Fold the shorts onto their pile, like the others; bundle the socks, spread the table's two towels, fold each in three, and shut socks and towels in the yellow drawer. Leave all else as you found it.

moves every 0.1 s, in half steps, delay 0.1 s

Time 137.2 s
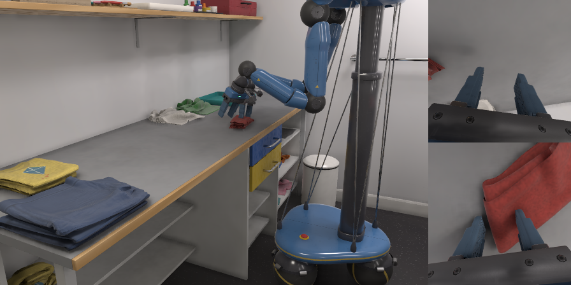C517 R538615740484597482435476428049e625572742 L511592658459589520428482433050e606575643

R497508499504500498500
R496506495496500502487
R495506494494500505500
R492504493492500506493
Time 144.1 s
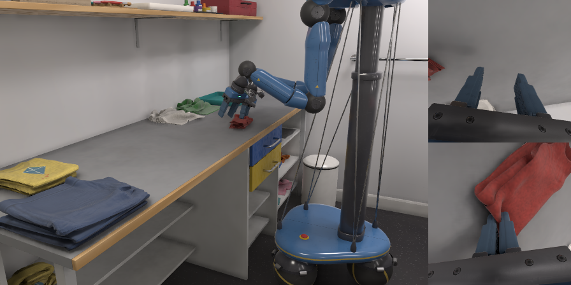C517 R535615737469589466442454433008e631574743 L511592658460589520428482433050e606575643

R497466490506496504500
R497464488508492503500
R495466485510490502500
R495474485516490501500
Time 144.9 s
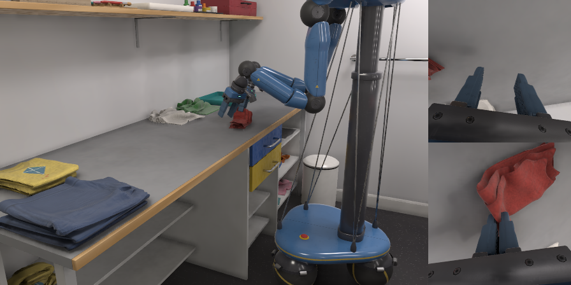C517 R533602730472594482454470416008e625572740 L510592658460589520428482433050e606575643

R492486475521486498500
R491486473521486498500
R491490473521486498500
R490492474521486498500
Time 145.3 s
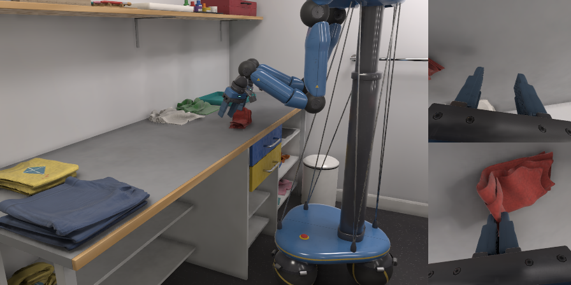C517 R531600724474597495463485408008e620571736 L510592658460589520428482433050e606575643

R492496475521486497500
R493500477520486495500
R495504476519486493500
R495504476519486493500
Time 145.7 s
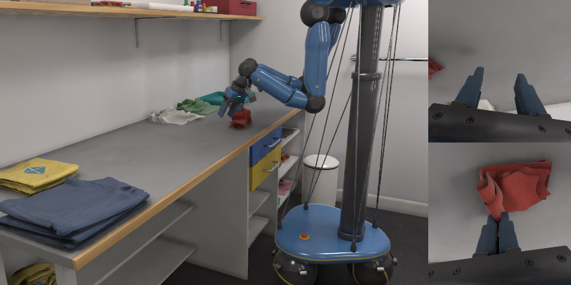C517 R529600718478597507473501404008e616568732 L510592658460589520428482433050e606575643

R495506476521486492500
R493508477521486492500
R493510477519486493500
R494510478518486491500
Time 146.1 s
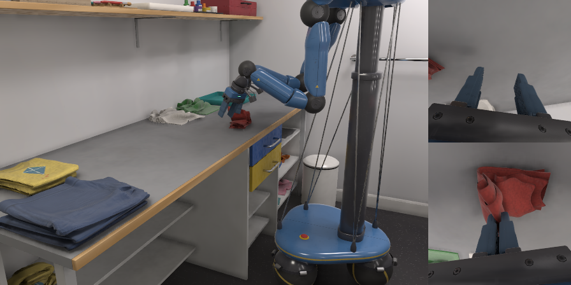C517 R528602713482596520484517403008e611566727 L510592657460589520428482433050e606575643

R494510478520486490500
R497514479521488492500
R497516479522490494500
R495520480523490493500
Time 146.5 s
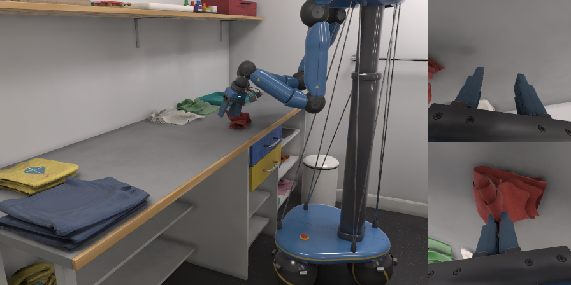C517 R527605709486593534494533406008e607563721 L510592658460589520428482433050e606575643

R495522480522490491500
R496520487517494494500
R498516492512496497500
R500508496
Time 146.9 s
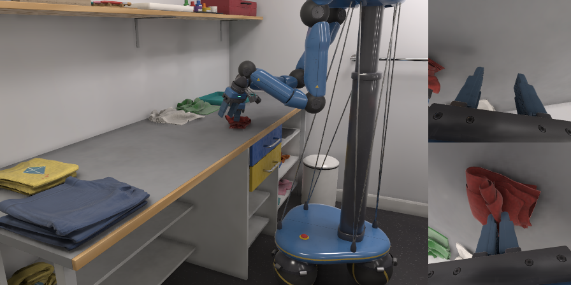C517 R526609706489588546501546411008e603559716 L510592657460589520428483433050e606575643

R501502497502498499500
hold
hold
hold
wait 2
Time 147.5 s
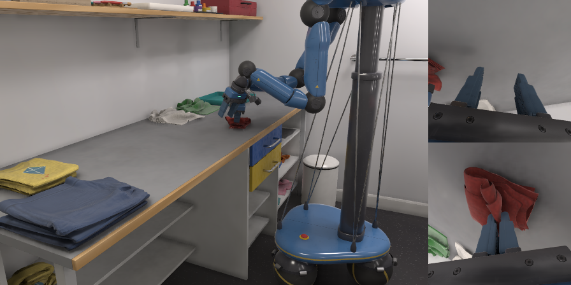C517 R526610705489588546502547412008e603559715 L510592658460589520428482433050e606575643

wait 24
R500496500496500500496 L495498494
R499492498489502501512 L487496486502498499500
R498488496482504500500 L479494479
R497488495479504499526 L472494474501498497500
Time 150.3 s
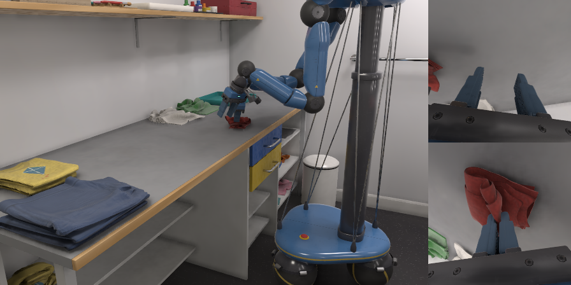C517 R526608705489590541501542409008e603559717 L509592656460589520429483432050e603575643

R497492495478502500500 L467496474503496496500
R498496492476502501523 L466498476503496496500
R500500491476504501500 L470498479502496499500
R500506491476504501500 L471498481502496499500
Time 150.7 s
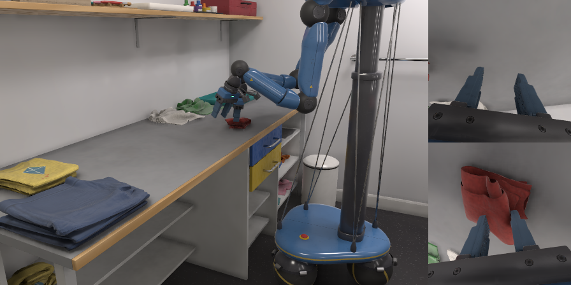C517 R525607704490596527499527404037e604561720 L502591651461590521430486430050e596575643

R502512490476504501500 L470498484503496496500
R500514487478504500500 L469498486503496496500
R499512476482504500500 L464498491503494496500
R499506465487502500503 L458498496505494496500
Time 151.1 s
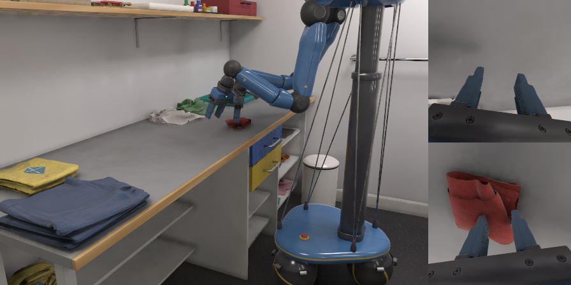C517 R525609701490599508495508400037e605562723 L495591647463590522432489428050e586574642

R500500453492502502500 L452496506505492496500
R498490450495504507500 L448494517505488497500
R498476459495504513500 L451494526505488497500
R499462476496506515500 L456494533505488496500
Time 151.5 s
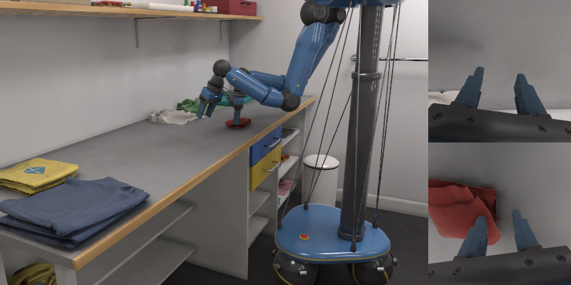C517 R524608691486599503493502400040e606562721 L484590649464590523437494422050e575572642

R503454496500508518500 L465492533505490497500
R503450514502510521500 L474494528504492498500
R502452526502510523500 L479494526502492499500
R502454532503510521504 L482494527502492499500
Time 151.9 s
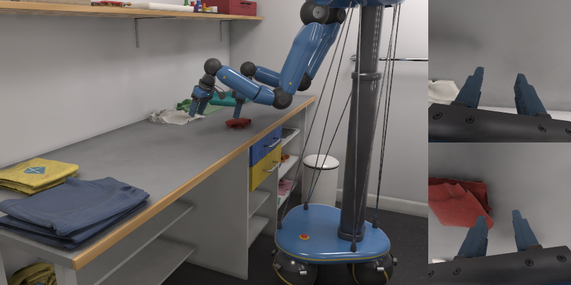C517 R525600690474596504487500401040e610564721 L477589655465591523442498418050e570570643

R505460538503512521500 L485496528502492499500
R505468542503512519505 L485498528502494499500
R507478550503510510500 L488498526502496499500
R507482559501512502500 L492498524502496499500
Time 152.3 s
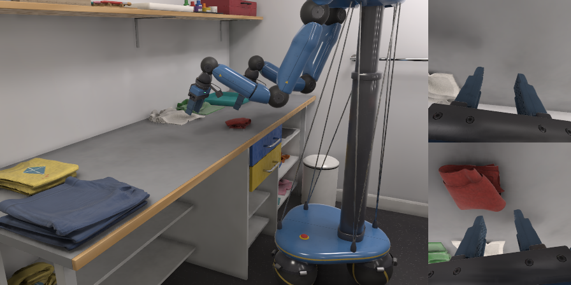C517 R526590699459591509478499402045e617568725 L473589662464591522447500415050e566568645

R507486564500512500500 L493500521500496500500
R507488565500510500500 L493500521501496502500
R507490564500510500500 L495498522
R505490564502510499503 L496498520500498500500
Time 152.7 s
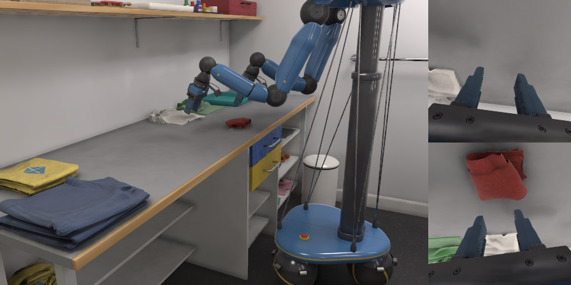C517 R527587714459591512470499405045e619570730 L471589667463591522450500413050e565568647

R503492565502510499500 L496498520500496500500
R500494564500508500500 L496500520500496500500
R500494564500508500500 L498500519
R500494564500508500500 L501500520500498500500
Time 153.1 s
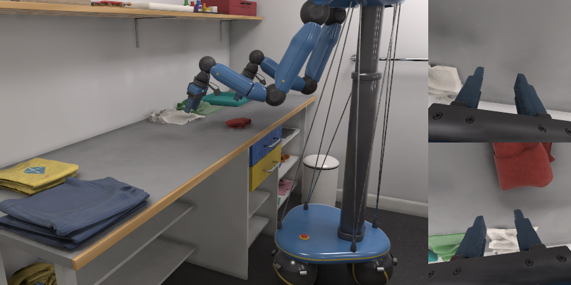C517 R528586728461591515464499407048e620570734 L470588671463591520452500412050e564567649

R500496564500508500500 L500500518
R500498564502508499500 L500500518500496500500
R500498564502508499500 L500498518
R499498563501508502500 L502498517500498500500
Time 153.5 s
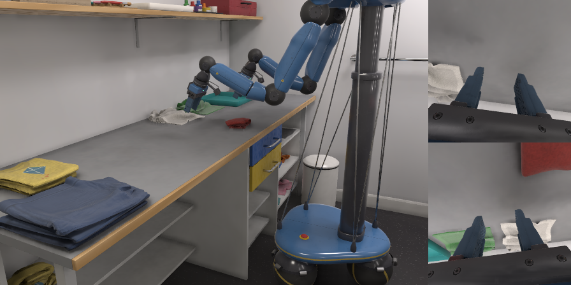C517 R528585740462591517459500409048e620570737 L470589675463591520453500411050e564567650

R499498552501506502500 L502500513
R500498536 L500500509
R500498518500502500500 L500498504
hold
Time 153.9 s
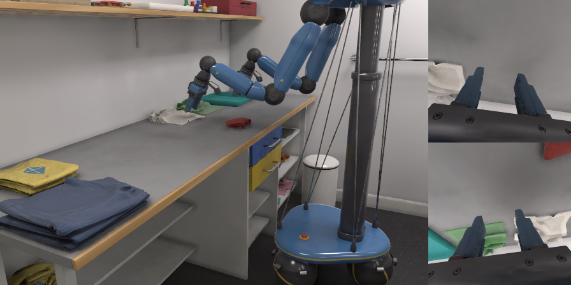C517 R528585752462591519455500411048e620570740 L470589678462591519454500411050e564567651

R500500500
hold
B500499500
B503491500
B507479499
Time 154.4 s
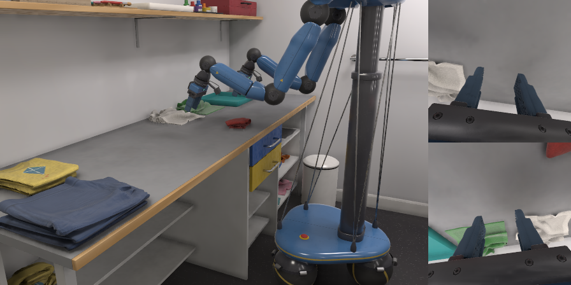C517 R528585753462591519455500411048e620570742 L470588678462591519454500411050e564567653

B510470499
B509472499
B505484500
hold
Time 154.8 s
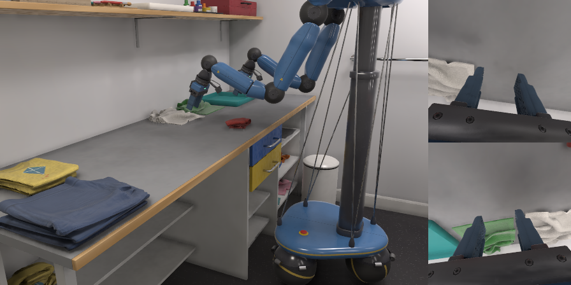C517 R530585766462591518454499411048e622570753 L472588692462591519454500411050e566567664

L498502483 B500502500
B500501500
B500499500
B501496500
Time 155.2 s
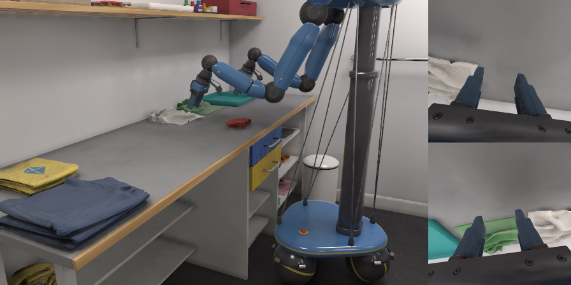C517 R530584763462591520454500411048e622570753 L472589689463591520454501411050e566567664

B502494499
B502493499
B502493500
B502493501
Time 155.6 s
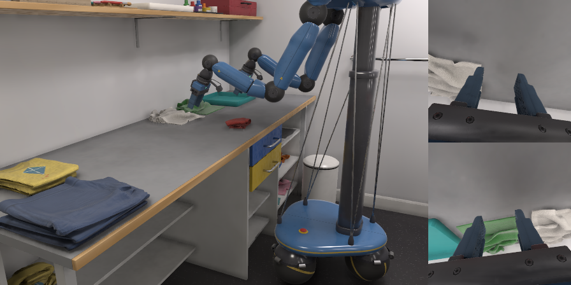C517 R531585768462591519454499411048e623570756 L473588694462591519454500411050e566567667

B503493500
B503493500
B503492500
B503491500
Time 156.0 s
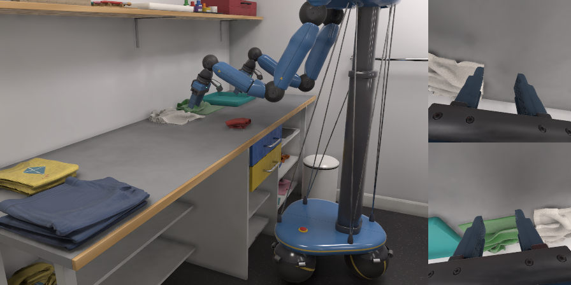C517 R531585771462591519454500411048e623570759 L473589697462591519454500411050e567567670

B503490499
B503490499
B503490500
B503490500
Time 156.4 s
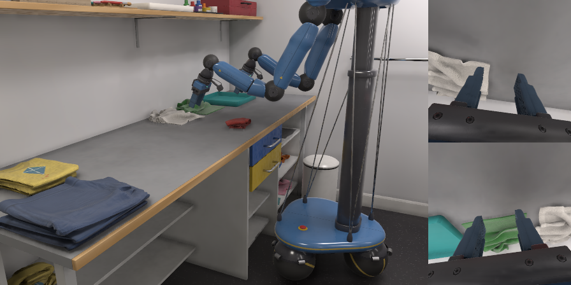C517 R532585776462591519454500411048e624570764 L474588701463591520454500411050e567567675

B503490500
B503490500
B503490500
B503490499
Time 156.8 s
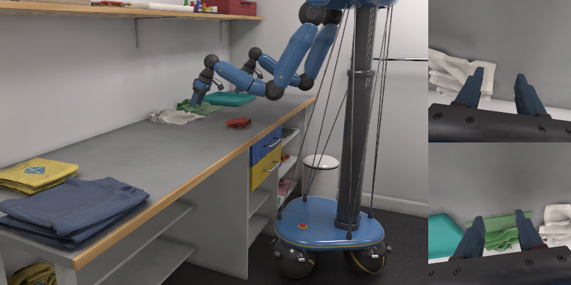C517 R532585780462591519454500411048e625570768 L474589706463591520454500411050e568567680

B503491499
B503491500
B503491500
B503491500
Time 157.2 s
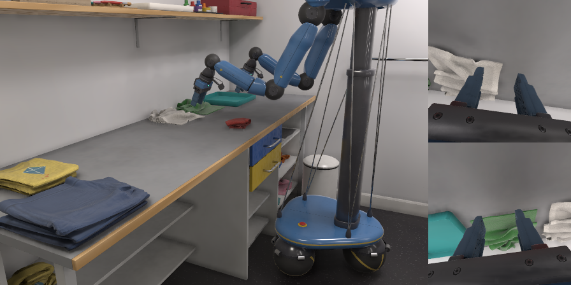C517 R533585785462591519454500411048e625570773 L475589711463591520454500411050e569567684

B503492500
B503493500
B502493500
B502494500
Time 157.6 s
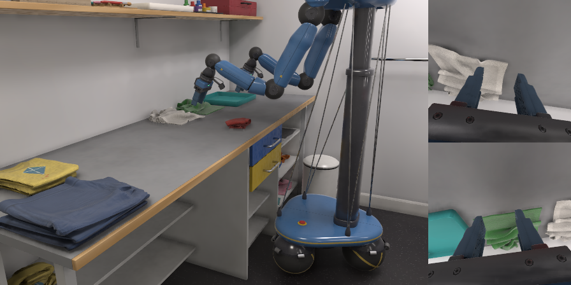C517 R534585788462591519454500411048e626570776 L476588714463591520454500411050e569567687

B502495500
B501495499
B501496499
B501497500
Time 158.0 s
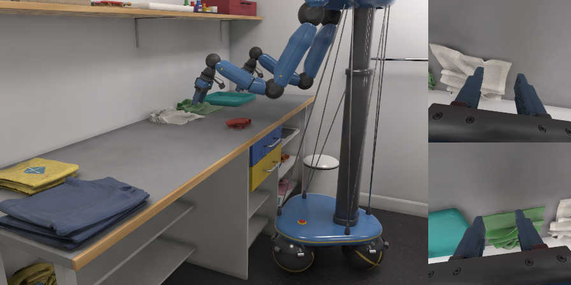C517 R534585791462591519454500411048e626570778 L476589717463591520454500411050e570567690

B501498500
hold
hold
hold
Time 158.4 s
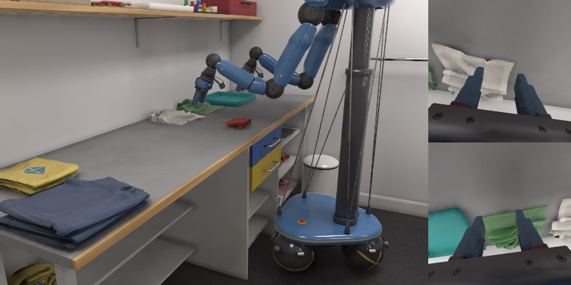C517 R534585792462591519454500411048e626570779 L476589718463591520454500411050e570567690

hold
hold
hold
hold
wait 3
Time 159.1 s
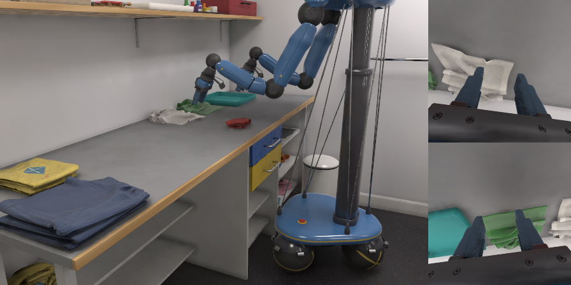C517 R534585792462591519454500411048e626570779 L476589718463591520454500411050e570567690

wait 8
R500500504502494499500 L503500510498506501500
R498500510504486496500 L504500522495514503500
R497500517506476495500 L506502535492524502500
R495500521508470494500 L506504544490530503500
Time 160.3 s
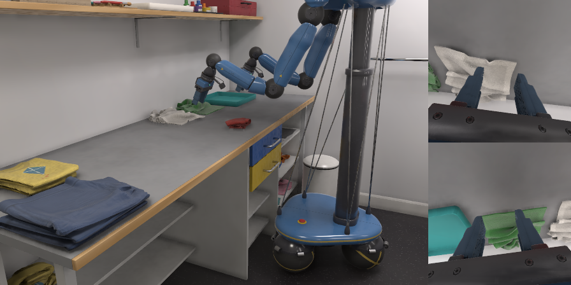C517 R534585793463591518461502408048e626570780 L477589721463591520447497415050e570567692

R492502524508470494500 L509504549490532503500
R490504525508470494500 L511504548490532503497
R490506525508468494500 L510504547490532503500
R491506522508468494497 L511506548490532503500
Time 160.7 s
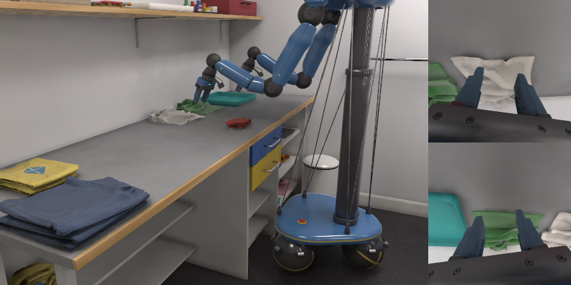C517 R532586798463592515484510402048e624569782 L479590731466592521428490431050e569566696

R490508525510470493500 L511506548490532503500
R487510527510470493500 L511508548490532503500
R485510528508470494500 L511510548490530503500
R484510526507468492500 L512510547490530503500
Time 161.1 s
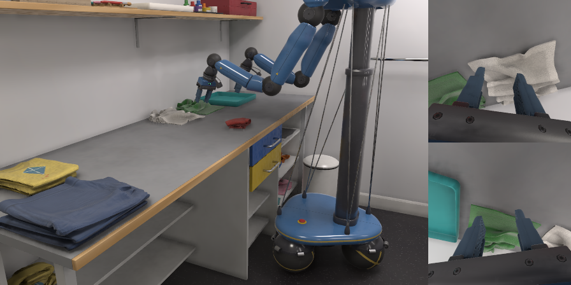C517 R530588804465593513508516402045e620568785 L481592742470593522414484451047e568565700

R484512526507468492500 L512508547490532503497
R482514527508470494500 L512510547490532503500
R481516529506470495500 L512512547489532501500
R480518528505468493497 L512514547489532501500
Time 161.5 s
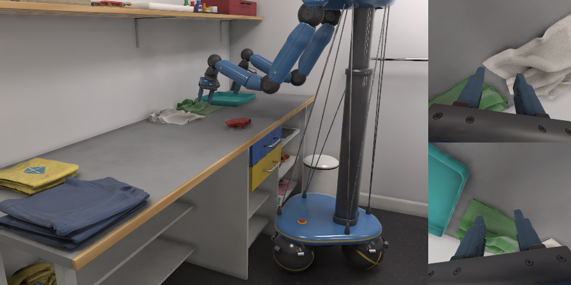C517 R526591810468594510532521408045e616566788 L484594753473594521406479475047e566563705

R478518529507468492500 L512514547491532500500
R476520528507468492500 L511516544491530500500
R473522527507468492500 L508514543491528500500
R474524524505468493497 L507516541488528499496
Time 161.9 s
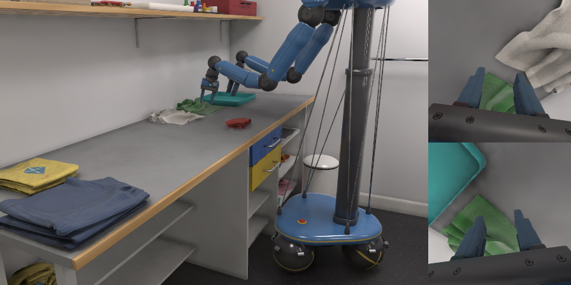C517 R520595817472596506555522420042e610562792 L486597763478596520403478500044e564560710

R474524520504470491500 L505520538487528497500
R470526517506472490500 L504524538489528496500
R468530516505472488500 L497530539487528496500
R470536515503474487497 L494534541486528494497
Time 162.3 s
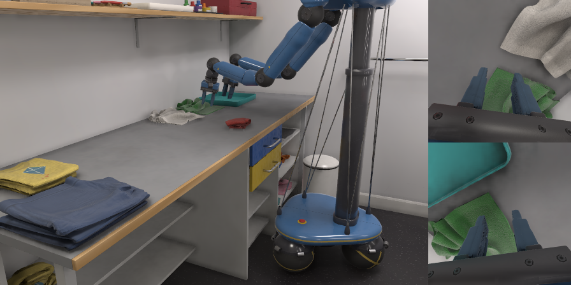C517 R514602821478597504574520436040e601555795 L487603772484598515405481523040e560554717

R473544518502476486500 L493540539486526494500
R478548518503476483500 L494544537486524494500
R487542515503480483500 L496538522487518493500
R498532510502488486500 L499528507490510494500
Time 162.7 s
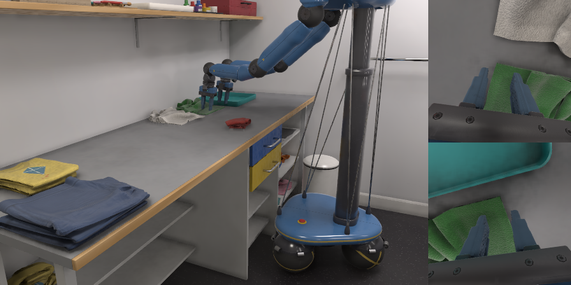C517 R508611825489599503587511451037e589543799 L486612780491599506410489543037e551540727

R504518503501494493500 L502516499496504496500
hold
hold
hold
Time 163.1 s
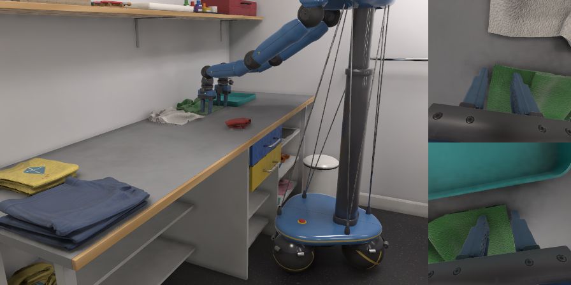C517 R509615826494600503589507455037e587539800 L485615780494600503411493545037e549537729

R500506500 L500506500
R500512500 L500512500
R500512500 L500512500
R500510500 L500510500
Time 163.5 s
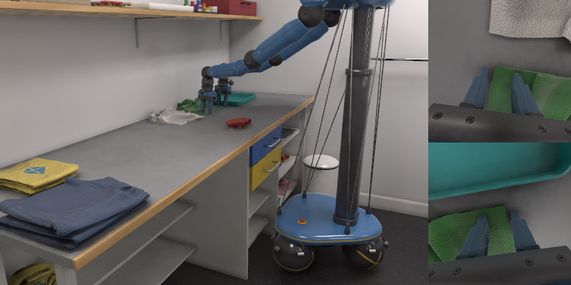C517 R509616826494600503589507455037e586539800 L486616780494600503411493545037e548535730

R500506500 L502506499
hold
hold
hold
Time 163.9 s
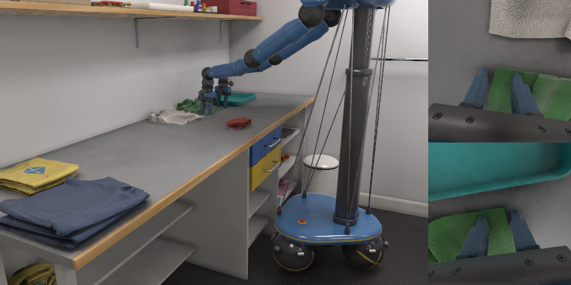C517 R509617826494600503589507455037e586538801 L486617780494600504411493545037e548535730

R498504501500500500492 L498504501500500500492
R495504503501500502485 L495504503500500500485
R491504504502500504500 L493504504501500502500
R492506506502500504484 L491504504502500504478
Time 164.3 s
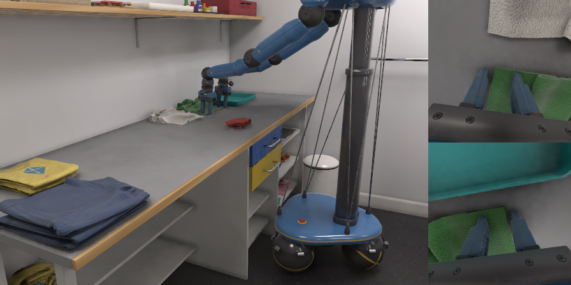C517 R508617826492600504589509455024e586538801 L485617781493600504411492545033e548534731

R496504504502500504500 L495504503502500504500
R497504504503500505492 L498506501503500505492
R493504504504500507492 L495506503504500507493
R495506503504500509503 L495506503502500508503
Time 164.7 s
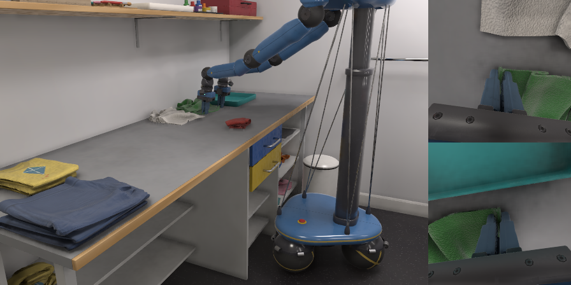C517 R506617827489599505588512455006e587539800 L483617782489599506412488545006e549536730

R495506503 L496506502503500505500
R497504504
L497506499500500500500
R498504501500500500495 L499504498500500500495
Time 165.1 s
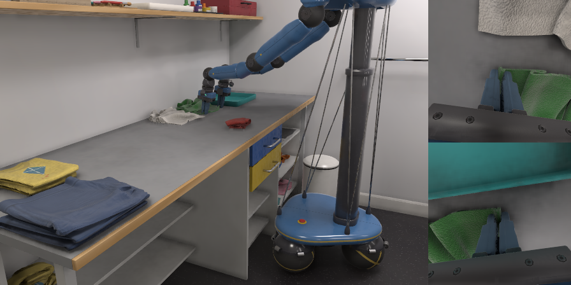C517 R506617827485599507588517455008e589542800 L483617782485599508412483545008e551539728

R500504500 L500504500
hold
hold
hold
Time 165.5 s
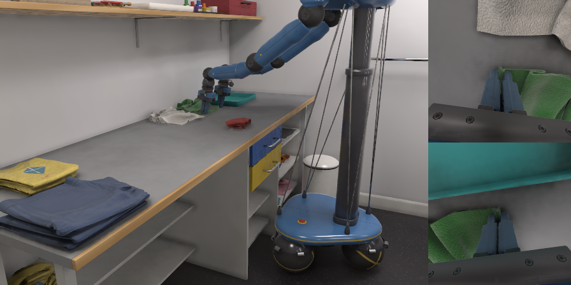C517 R505617827484599507588517455004e589542799 L482617782485599508412483545008e551540728

hold
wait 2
R502488499502500504500 L504490498502500504500
R504470498504500507500 L505470497504500507500
R507448496506500513500 L507446496506500513500
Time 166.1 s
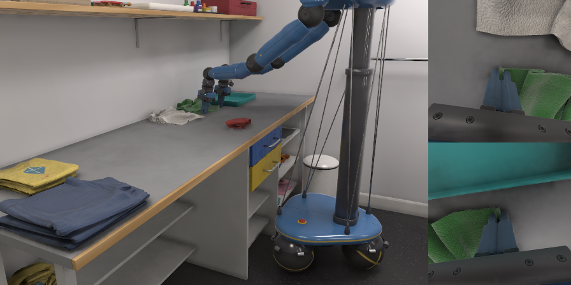C517 R505615827483598508587519455004e592546798 L483615782483598509413481545005e554544726

R509428496508500516500 L509430496508500516500
R511422495509500518500 L510424493509500518500
R507422496511500517500 L506420495509500518500
R504424500511500517500 L504422498507500519500
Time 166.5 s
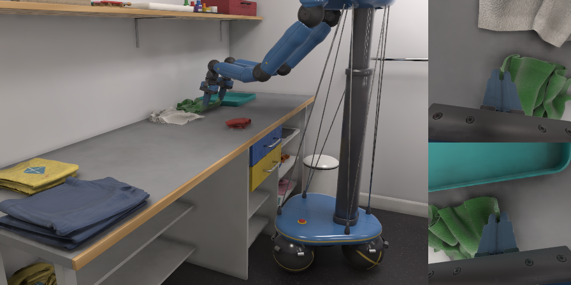C517 R507600826471595514584532457004e601555795 L484600781472595515416468543005e562554720

R502424499510500520500 L502424499508500521500
R504424498510500520500 L504424498510500520500
R505420497510500520500 L505422497509500518500
R505420497509500518500 L505420497509500518500
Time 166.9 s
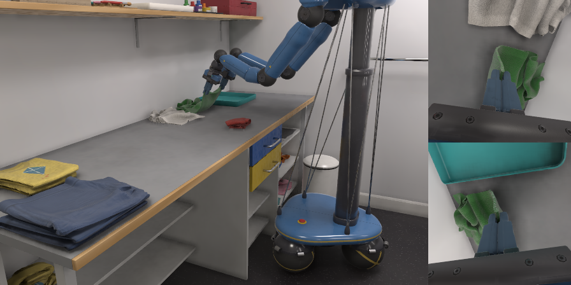C517 R508583826458588521579547460004e605559793 L485583781458588521421453540005e566557718

R505422497509500518500 L505424497510500520500
R505424497510500520500 L505424497510500520500
R507424496510500520500 L507422496509500518500
R509422496510500520500 L509422496509500518500
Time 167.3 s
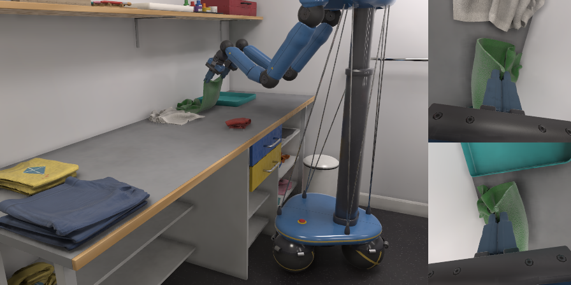C517 R509565825446580527571560464004e607560791 L486565780447580527429440536004e569559717

R511422495510500520500 L511422495510500520500
R511422495509500518500 L513422494510500520500
R513422494509500518500 L513422494510500520500
R512422492510500520500 L513424494510500520500
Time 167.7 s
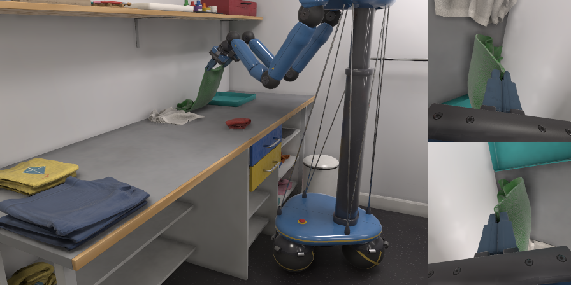C517 R512548824436570533562572469004e607560790 L489548779436569533438428532004e570560718

R513422494510500520500 L513424494509500518500
R514422493509500518500 L513422494509500518500
R514424493508500516500 L514422493508500516500
R514422493508500516500 L516422492508500516500
